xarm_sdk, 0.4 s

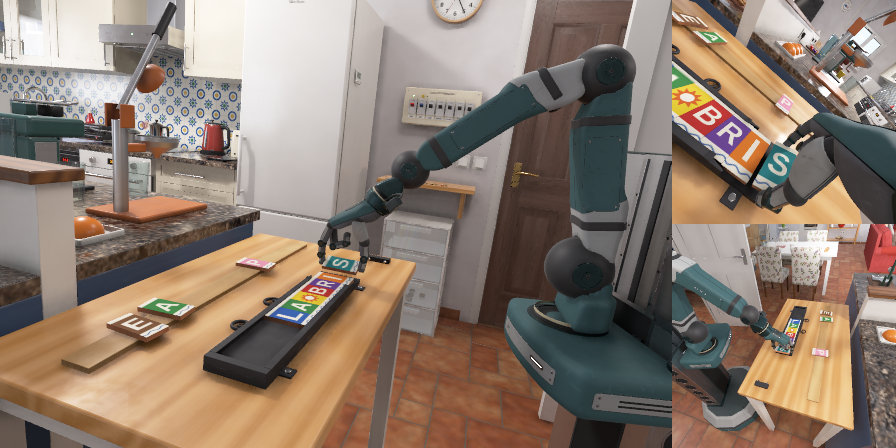R 500 -81 40, 2 6 -100, 95 -30 0, 49, tips 15 3 124, 15 88 125, 6 45 62. Camera 512 761 308, 1 -98 -22, -99 -3 10
arm.set_servo_cartesian([500.2, -80.9, 39.8, -179.9, -3.4, 72.7])
arm.set_gripper_position(430)
arm.move_thumb(15.3, 3.2, 124.4)
arm.move_index(15.3, 88.5, 125.3)
arm.move_middle(6.3, 45.0, 62.3)

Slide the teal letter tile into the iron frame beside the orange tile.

arm.set_servo_cartesian([501.6, -82.2, 28.4, -179.9, -3.5, 72.8])
arm.set_gripper_position(292)
arm.move_thumb(15.8, 12.3, 124.7)
arm.move_index(15.7, 80.1, 125.9)
arm.move_middle(6.3, 44.5, 63.0)
